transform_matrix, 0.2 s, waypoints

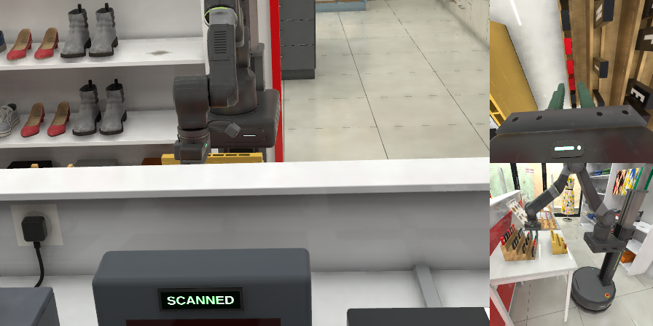R 623 -13 79, 0 0 -100, 100 -3 0, 26. Base. Camera 2020 252 751, -91 -10 -40, -9 99 -5
matrix: 0.027 1.000 -0.003 0.623 1.000 -0.027 0.000 -0.013 0.000 -0.003 -1.000 0.079; gripper: 0.026
base: 0.000 0.000 0.000

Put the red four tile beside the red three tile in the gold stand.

matrix: 0.027 1.000 -0.003 0.622 1.000 -0.027 0.000 -0.013 0.000 -0.003 -1.000 0.075
